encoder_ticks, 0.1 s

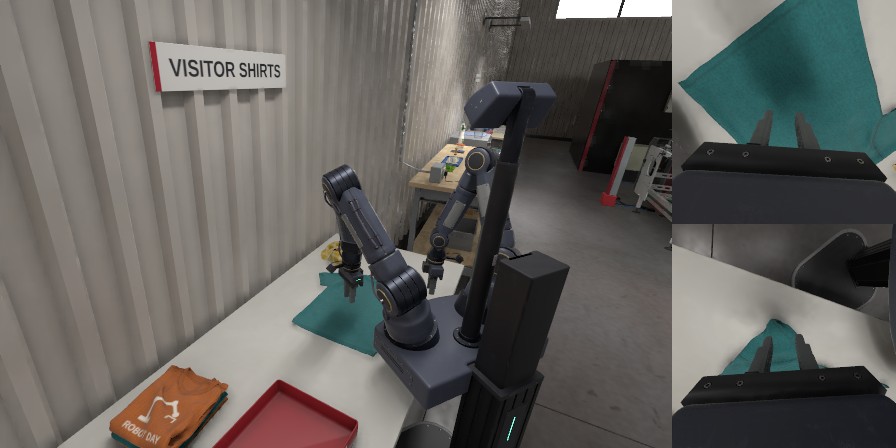R joints -24 35 -15 135 -36 18 167, 306 -147 109, 0 0 -100, -86 51 0, 32. L joints 1 37 5 120 -46 33 135, 384 178 108, 0 0 -100, 100 -1 0, 32. Torso joints 590. Base. Camera -610 760 889, 82 -42 -39, -44 -90 4
1772,2445,1873,3585,1636,2255,3946,32,2057,2467,2105,3419,1521,2420,3579,32,590,0,0,2048

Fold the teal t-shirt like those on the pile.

1773,2446,1874,3584,1636,2255,3946,32,2057,2468,2105,3418,1521,2420,3579,32,590,-10,-29,2110
